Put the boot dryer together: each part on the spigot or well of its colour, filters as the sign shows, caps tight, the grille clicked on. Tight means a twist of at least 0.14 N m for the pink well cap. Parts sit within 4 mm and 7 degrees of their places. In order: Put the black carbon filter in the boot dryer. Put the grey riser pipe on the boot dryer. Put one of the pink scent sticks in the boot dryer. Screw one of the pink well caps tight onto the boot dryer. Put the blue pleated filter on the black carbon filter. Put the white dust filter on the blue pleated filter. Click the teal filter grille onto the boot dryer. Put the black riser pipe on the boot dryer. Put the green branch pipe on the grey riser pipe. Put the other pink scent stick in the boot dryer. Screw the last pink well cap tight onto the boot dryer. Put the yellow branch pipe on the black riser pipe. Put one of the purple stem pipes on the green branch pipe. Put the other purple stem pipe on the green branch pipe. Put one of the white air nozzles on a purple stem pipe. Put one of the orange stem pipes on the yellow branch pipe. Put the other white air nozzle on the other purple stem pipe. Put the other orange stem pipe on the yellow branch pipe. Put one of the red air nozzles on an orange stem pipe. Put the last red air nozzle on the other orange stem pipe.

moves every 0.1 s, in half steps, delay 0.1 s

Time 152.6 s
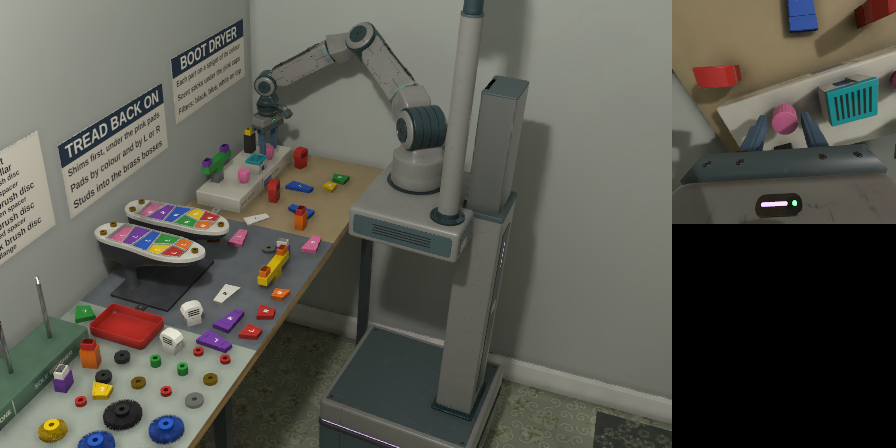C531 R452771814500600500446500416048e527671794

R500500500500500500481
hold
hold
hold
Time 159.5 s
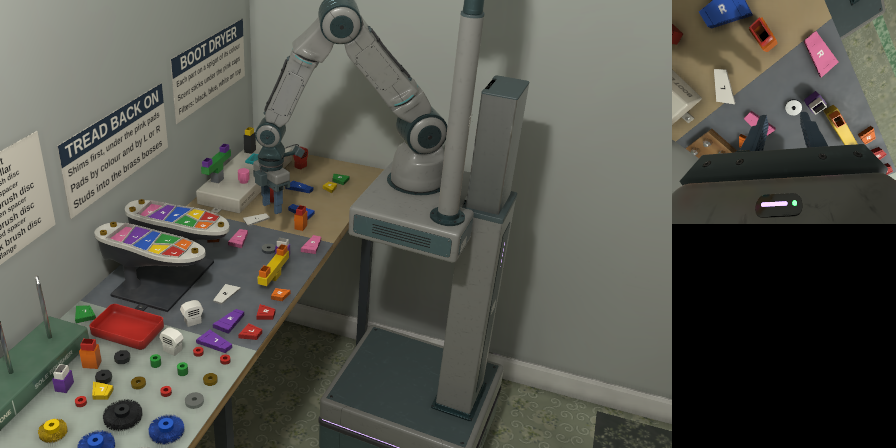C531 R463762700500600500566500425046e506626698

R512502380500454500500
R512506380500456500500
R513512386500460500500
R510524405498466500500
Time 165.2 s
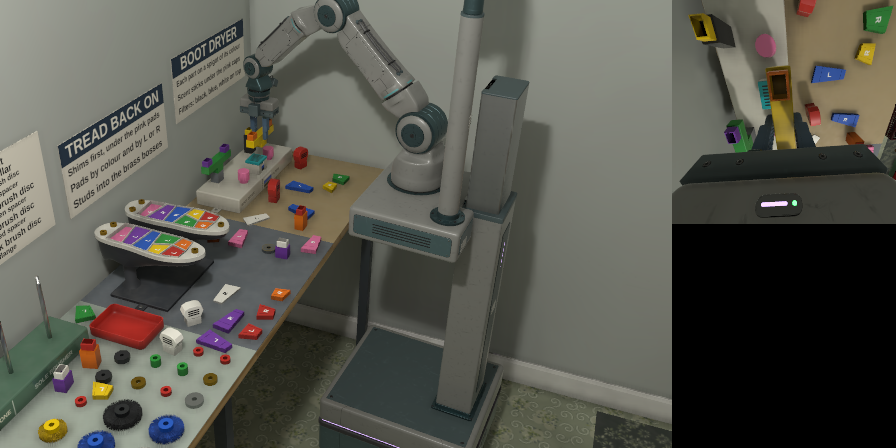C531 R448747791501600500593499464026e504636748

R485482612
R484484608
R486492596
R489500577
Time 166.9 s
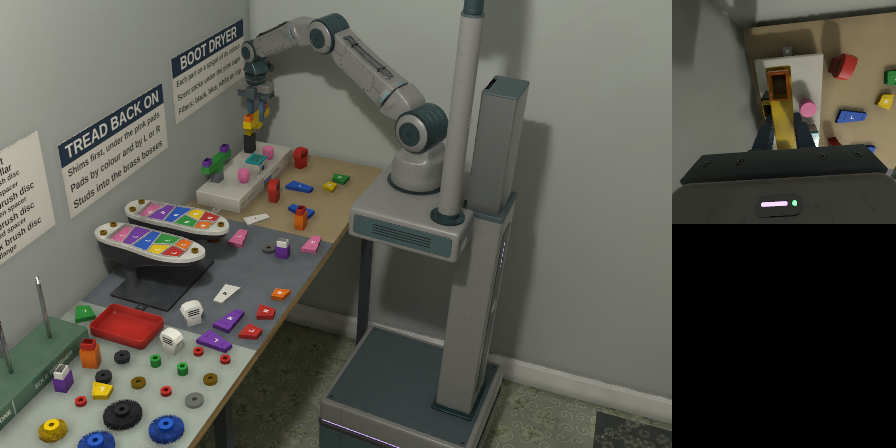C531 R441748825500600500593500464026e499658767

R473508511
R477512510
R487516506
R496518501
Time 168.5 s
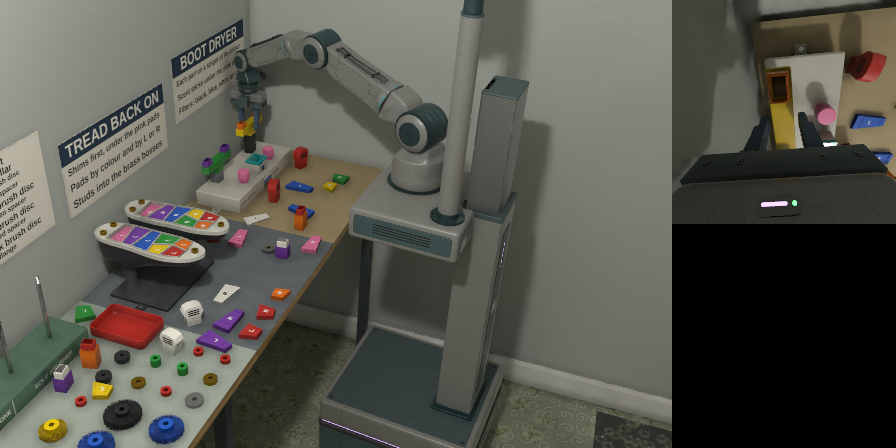C531 R435757828500600500593500464040e495669770

R501448496500498500506
R506428477500490500500
R512424453500480500500e526420471
R519434422500474498500
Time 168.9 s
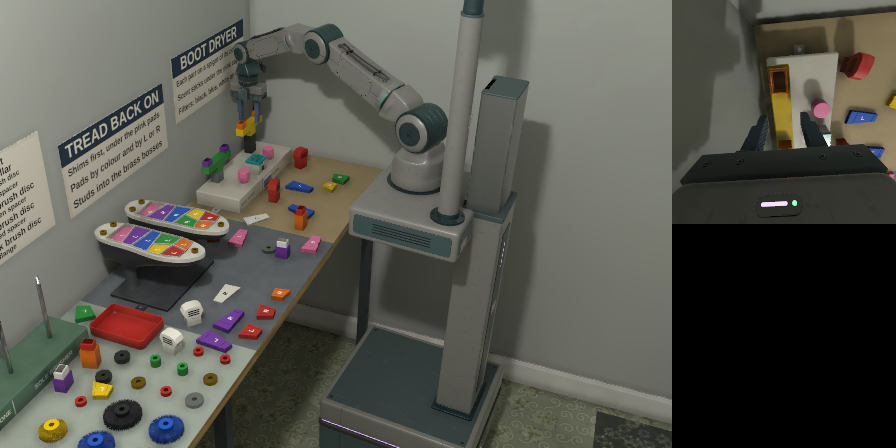C531 R436748826500600500594500467046e496663768

R526450402500470498500
R527468388500468500500
R529478385500466500500
R531486385500466500500
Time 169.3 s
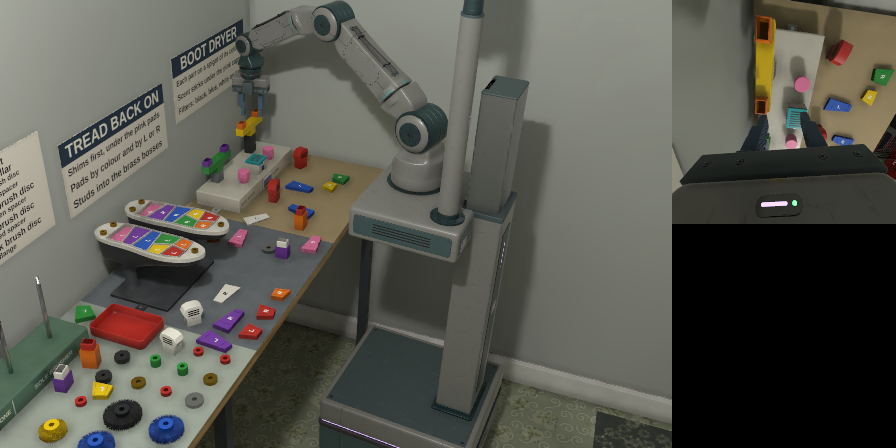C531 R440738808500600500599500486046e503643758

R531490385500466498500
R529494383498464498500
R529496383498464498500
R531498385500462500500
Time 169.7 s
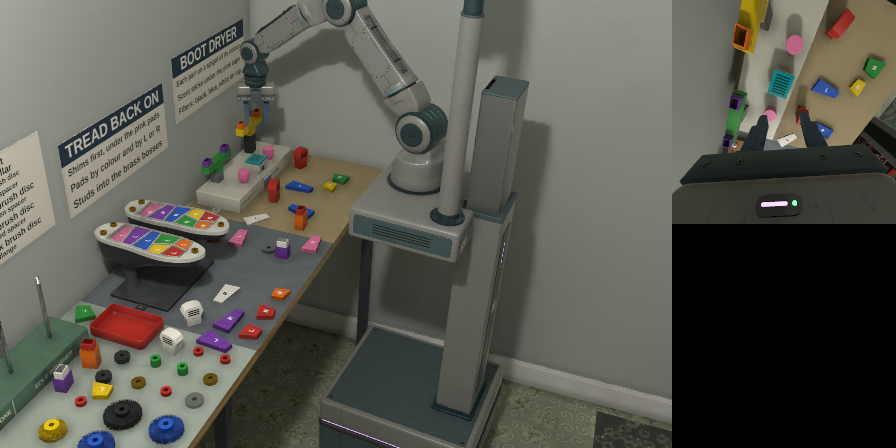C531 R446735784500600500599500511046e510630746

R531500383500462500500
R531502383500462500500
R529504385500462498500
R529506385500462500500
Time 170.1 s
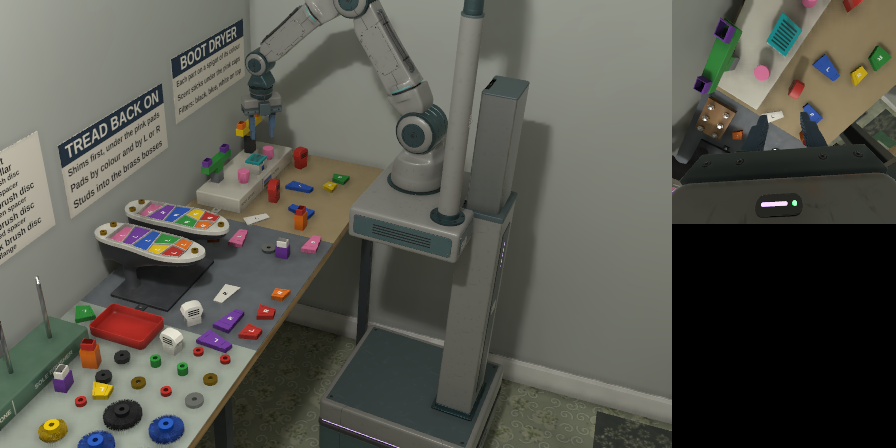C531 R452735760500600500593500537046e516622736

R529508385498462500500
R531512385498462500500
R531514385500462498500
R529518385500462498500
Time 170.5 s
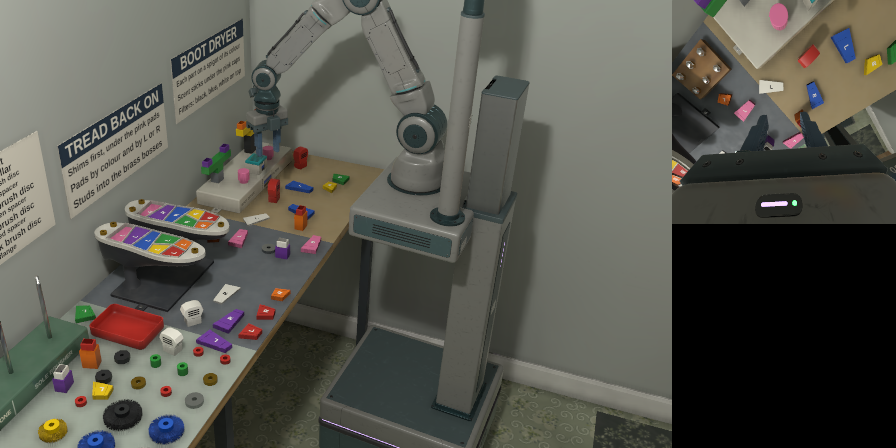C531 R458737737500600500579500561046e521617727

R529522385500464500500
R528530390498464500500e492500475
R528536392498466500500e481506475
R527546396500466500500e468514469
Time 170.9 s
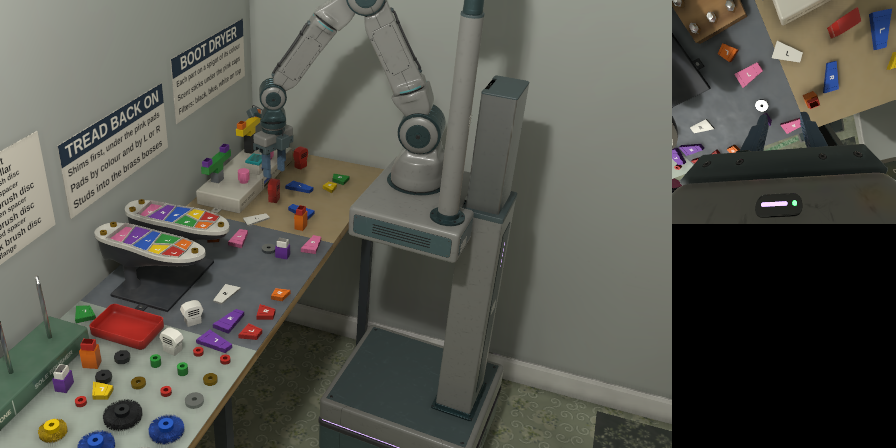C531 R464742714500600500561500579046e521616720

R526558400500468500500
R522576415500468500500
R517588434498470500500
R511588460498476500500
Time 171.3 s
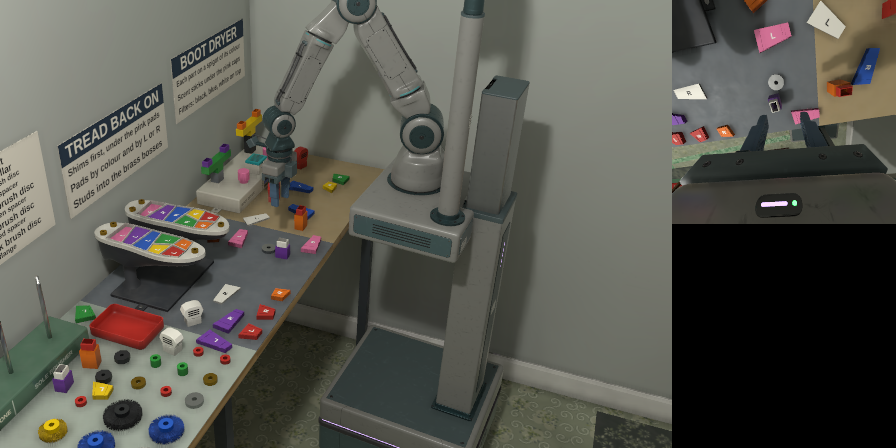C531 R469754694500600501541499591046e512621713

R506578479500482500500
R503560493500490500500
R500542498
R500524500
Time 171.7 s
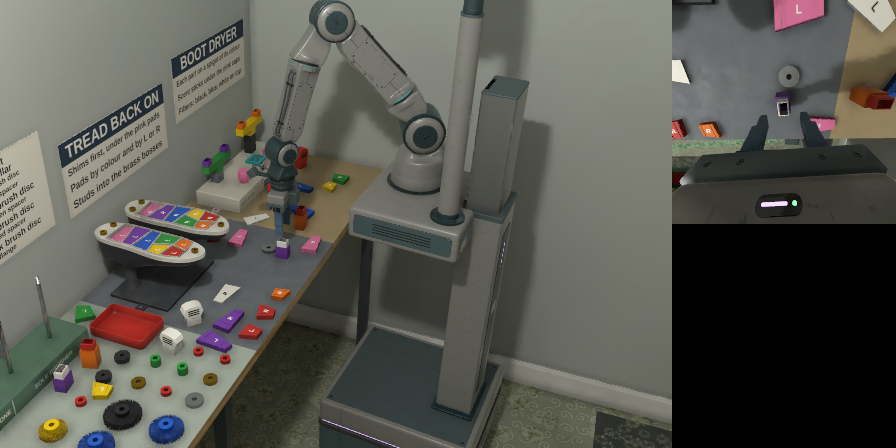C531 R471770688500600500528500596046e500630705

R500512500
hold
hold
R500500502
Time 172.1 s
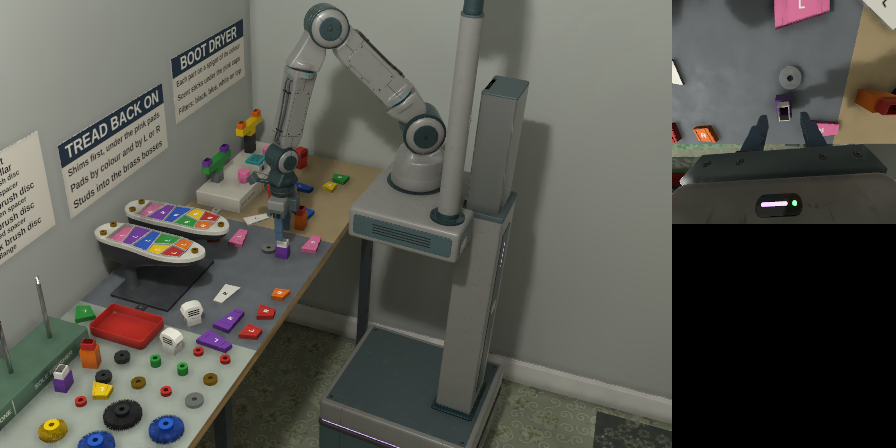C531 R471773688500600500528500596046e498632704

hold
R500502500500500500491
R498514500500498500500
R498530500
R498544500500498500500
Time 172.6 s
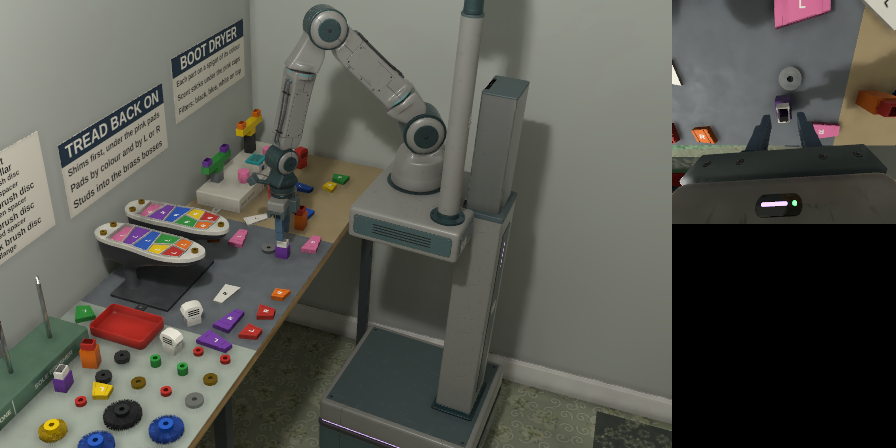C531 R471775688500600500527500596037e497633704

R500548500
R502542500
R502532500
R500518502
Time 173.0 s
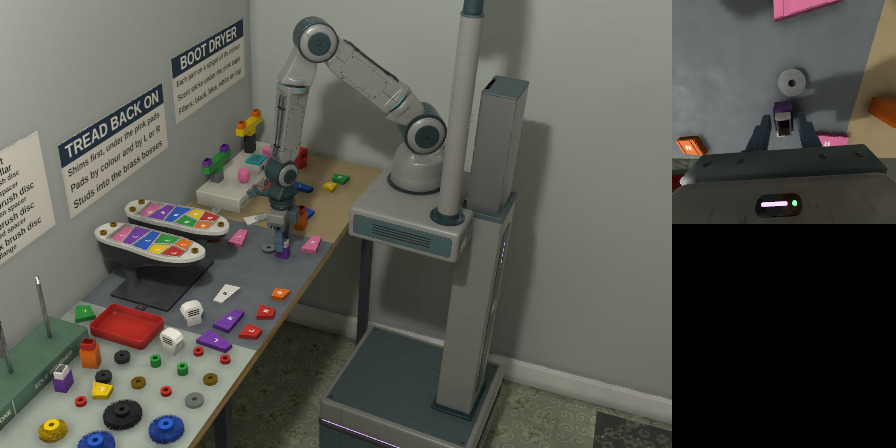C531 R471784688500600500526500596037e491640700

hold
R500500500
R500500500500500500463
hold
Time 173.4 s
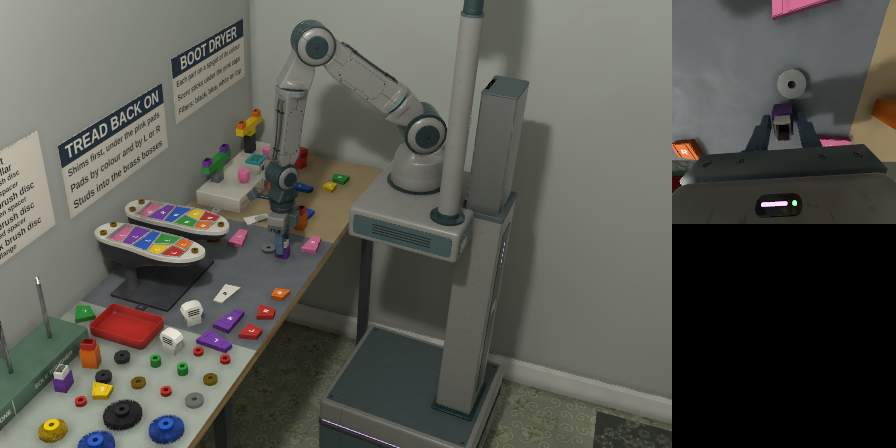C531 R471785688500600500527500596037e490642699

R500500500
hold
hold
hold
R500476500
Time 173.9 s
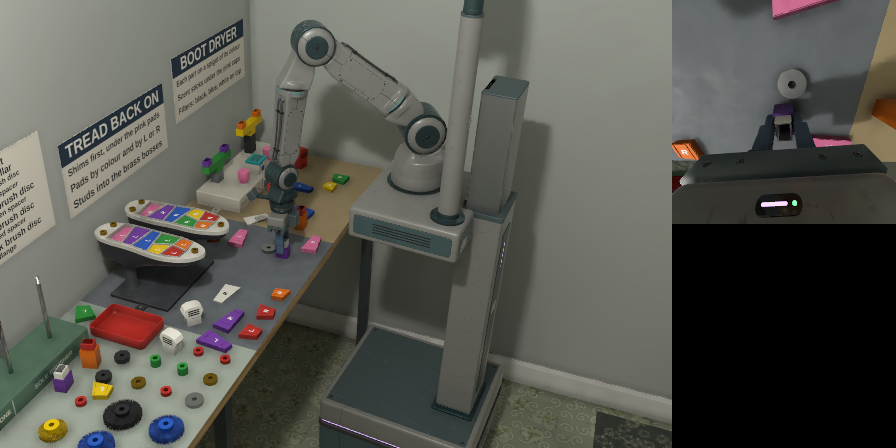C531 R470785688500600500527500596026e490642699

R499454504500502500500
R488444526500512500500
R477448553500524500500
R461454578500534500500
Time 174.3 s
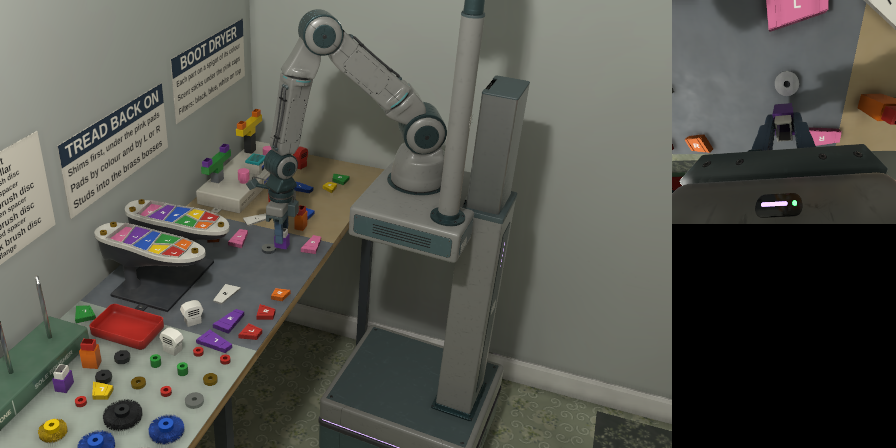C531 R469777691500600500532500595026e494636703

R455458593500542500500
R452460601500548500500
R451460604500550500500
R451460604500552500500e519492564
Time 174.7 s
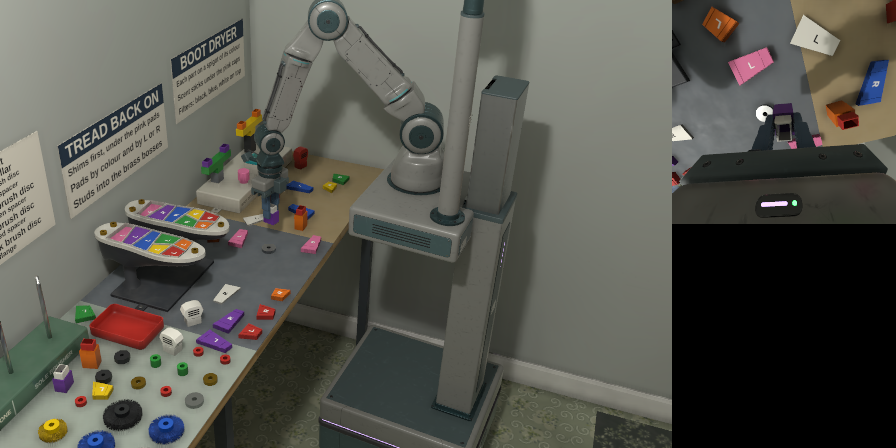C531 R460768710500600500559500581026e498632717

R450460602500552500500
R450460602500554500500
R452460601500554500500
R452460601500556500500
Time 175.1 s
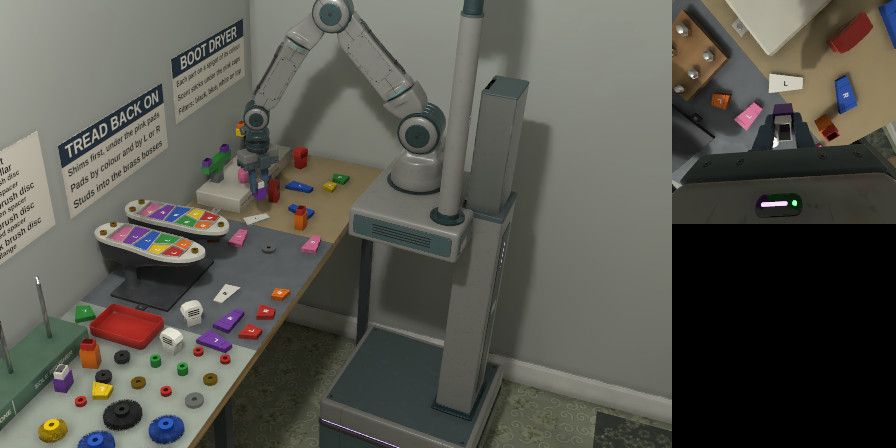C531 R450760731500600500584500554026e502630729

R453460603500556500500
R450458602500554500500
R452458601502554500500
R452458601502552500500
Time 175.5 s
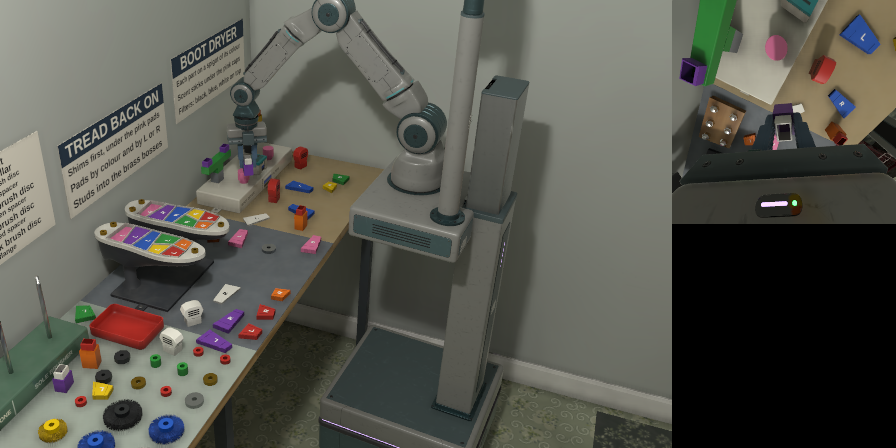C531 R440752752500600499598500517026e502632735

R452458601500550500500
R450460602500548500500
R452462598500546500500
R458472588502538500500
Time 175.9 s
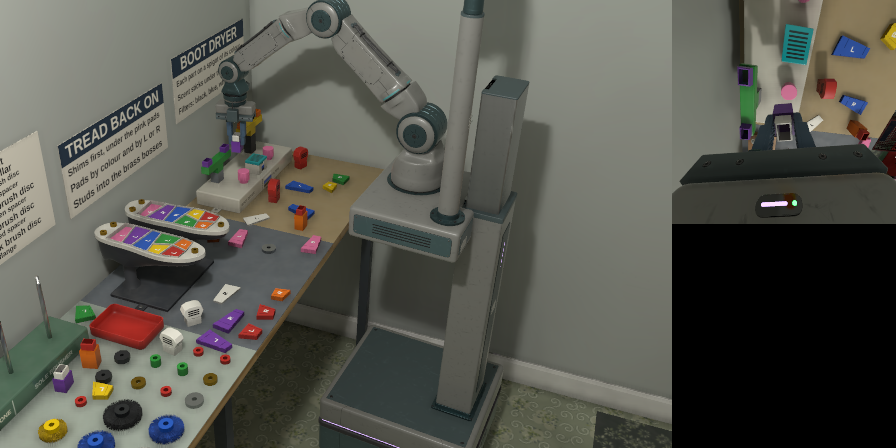C531 R431743773501600500598499482026e499637740

R468486572502530502500
R481508542500518502500
R493524515
R498526500
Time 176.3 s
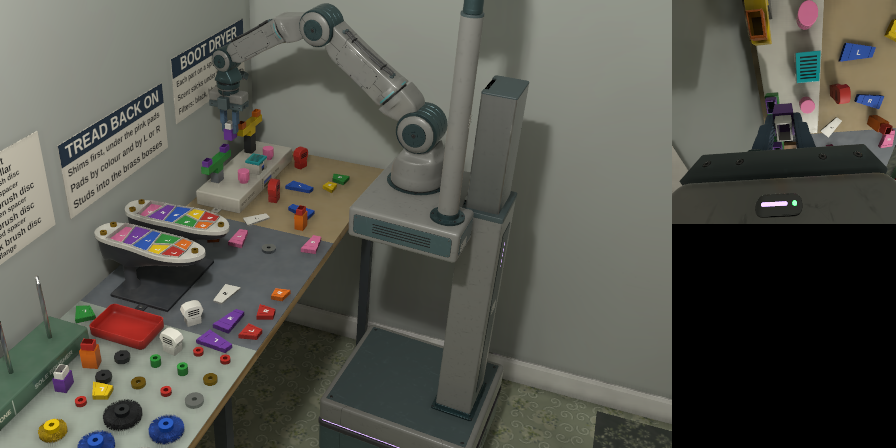C531 R425742785500600500593500464026e494644746

R500520498
R502510500
R502506500
R500502500
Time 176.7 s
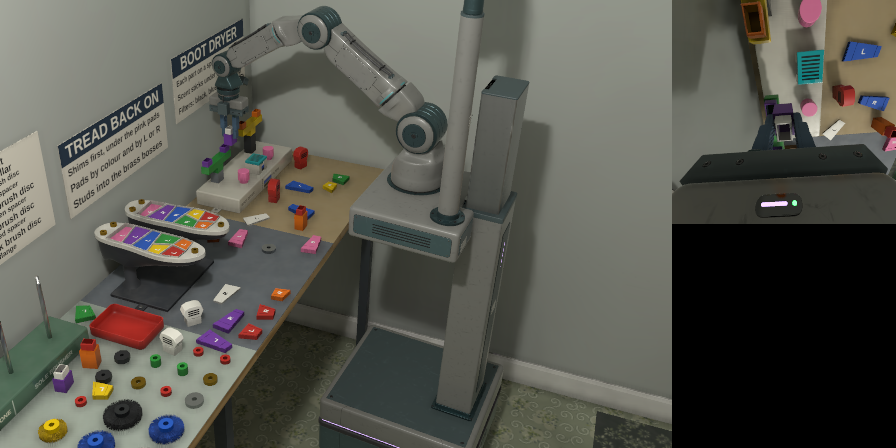C531 R425745785500600500593500464026e493646746

hold
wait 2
R490502504
R479504508502500500500
R473508511
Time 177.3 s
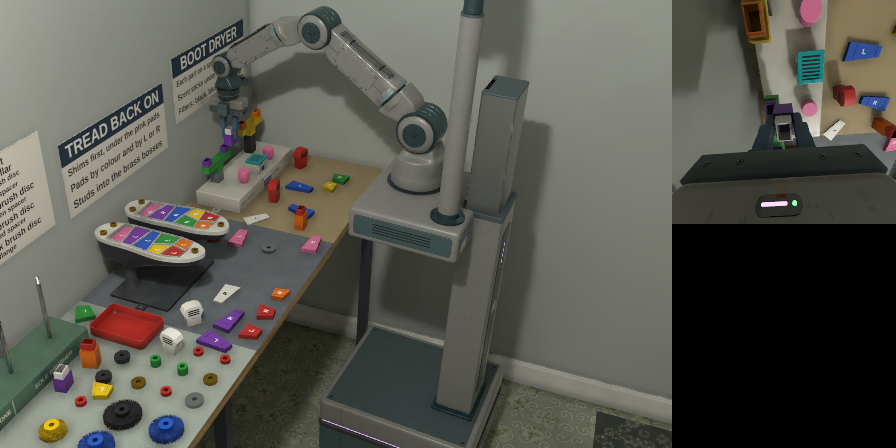C531 R424746785500600500593500464026e493647746

R475510510502498502500
R485516507
R494518503
R500522500
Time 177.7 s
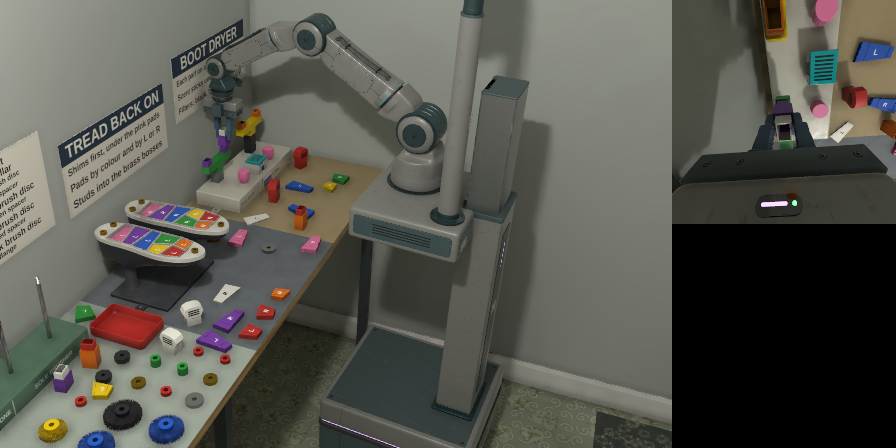C531 R420748787499600501594501465026e490652747

R502522500
R500520500
R500514500
hold
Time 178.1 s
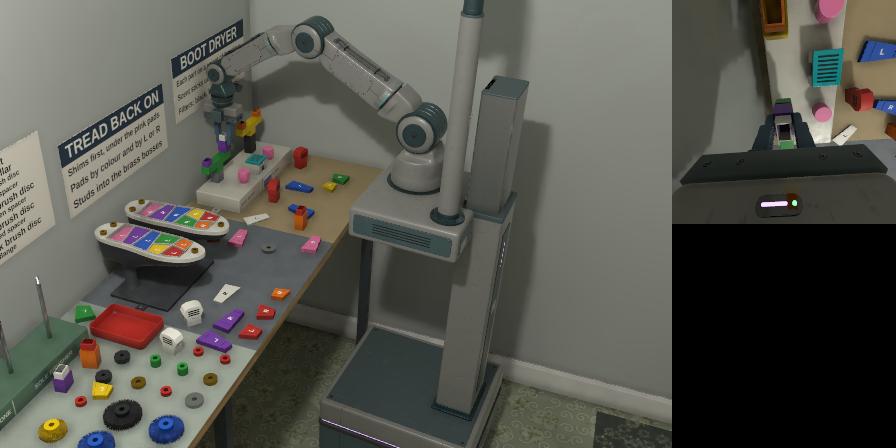C531 R420752787499600501594501465026e489654748

hold
R500500500
hold
R500500500500500500514
hold
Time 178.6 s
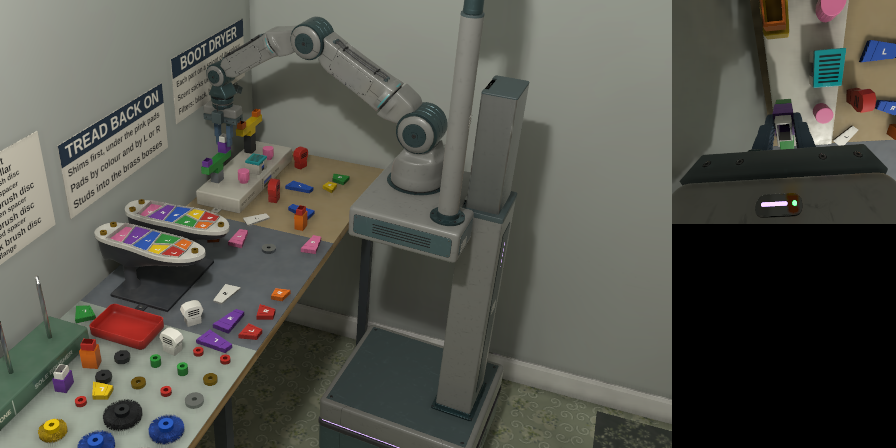C531 R420753787499600501594501465026e488654748

hold
hold
R500496500
R500480500
R502458500500502500500
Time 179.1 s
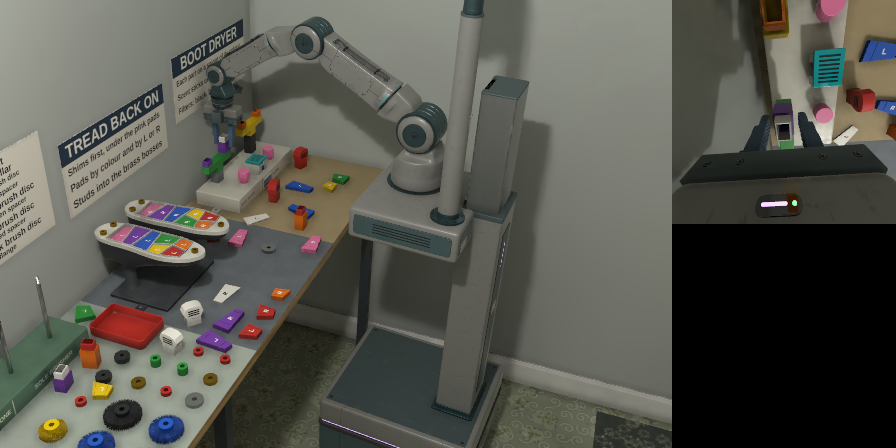C531 R420753787499600501594501465040e488654748

R510444498500506500500e522466496
R524442496500512500494
R548448494500522500500
R568456492500530500500
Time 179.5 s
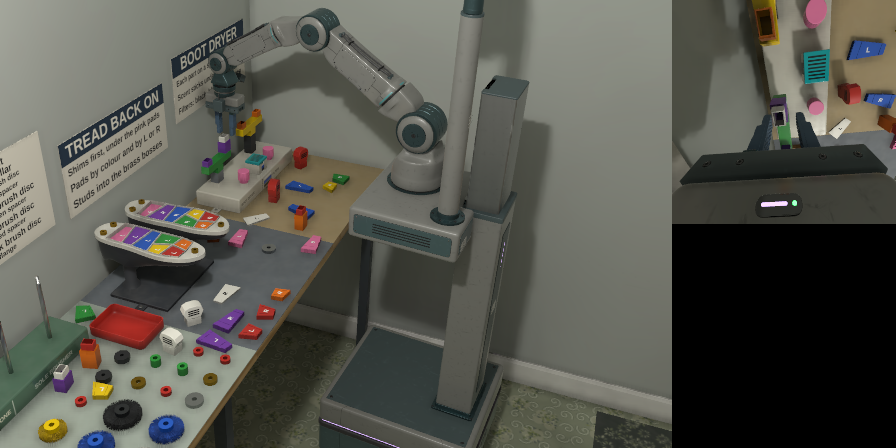C531 R423742786499600501592501460034e492648747

R566466493500528500500
R550474496500520498500
R526486498500512498500
R510496496
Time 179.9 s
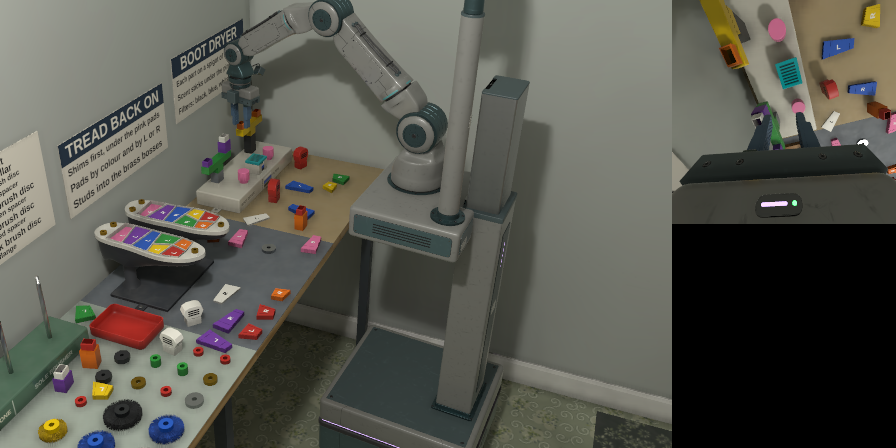C531 R435735785499600502583501445034e500637743

hold
hold
hold
B500500504
B500500512
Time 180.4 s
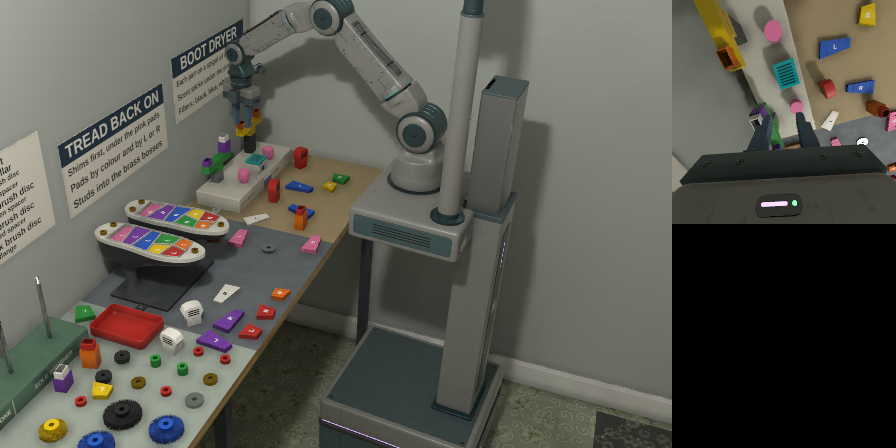C531 R435735785500600502583501444034e501636742

B500500523
B500500533
B500500541
R500500498 B500500549
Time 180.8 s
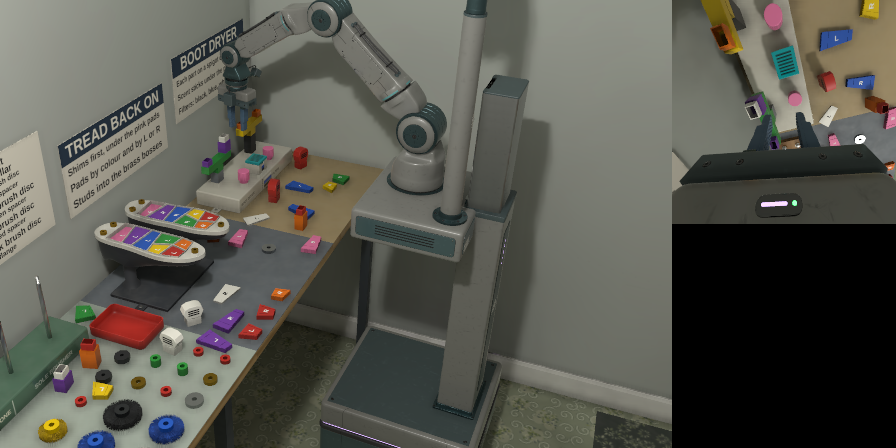C531 R431735777500600501585501448034e499636738

B500500556
R500500498500498500500 B500500563
R500498498 B500500569
B500500575
